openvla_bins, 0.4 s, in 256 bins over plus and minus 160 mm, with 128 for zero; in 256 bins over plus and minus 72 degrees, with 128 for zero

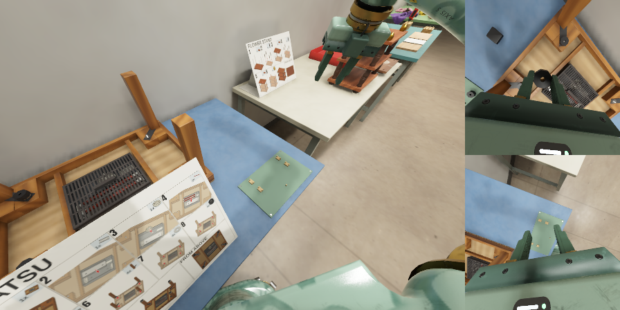R 266 -215 428, -1 47 88, 97 23 -11, 45. L -603 84 293, -25 56 79, 26 -74 62, 32. Base. Head -15 50. Camera 545, 0 -64 -76

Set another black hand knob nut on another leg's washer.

128 128 128 128 128 128 105 128 128 128 128 128 128 0 140 111 105 128 128
